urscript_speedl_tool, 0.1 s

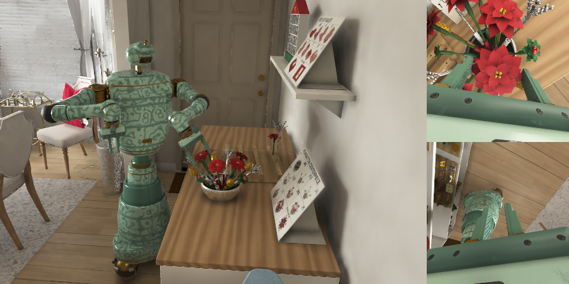R -475 645 1582, 1 100 0, -85 1 -53, 25. L -42 650 1534, 55 82 -14, -74 41 -53, 84. Base. Camera 1691, 1 35 94, 100 -2 0

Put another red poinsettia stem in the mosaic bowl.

speedl(in_tool([0.000, 0.000, 0.000, 0.00, 0.00, 0.00]), a=5) # right
rq_move(198) # right
speedl(in_tool([-0.006, 0.001, 0.029, 0.00, 0.00, 0.00]), a=5) # left
rq_move(70) # left
set_base([0.000, 0.000, 0.00])
